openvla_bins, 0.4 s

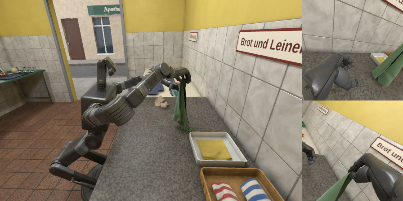R 202 -117 908, 49 59 64, 64 -74 20, 0, tips 14 42 124, 21 49 125, 6 50 126, -13 47 121, -28 49 109. L 200 -50 1189, 6 88 -48, -99 11 7, 42, tips 15 -18 124, 21 -75 125, 4 -75 125, -12 -76 122, -28 -78 109. Base. Camera 604, -3 -91 -41

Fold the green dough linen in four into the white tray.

97 144 133 128 122 126 1 128 128 128 128 128 128 128 128 128 128 128 128 128 128 128 127 135 129 128 129 131 112 128 128 128 128 128 128 128 128 128 128 128 128 128 128 128 128 128 128
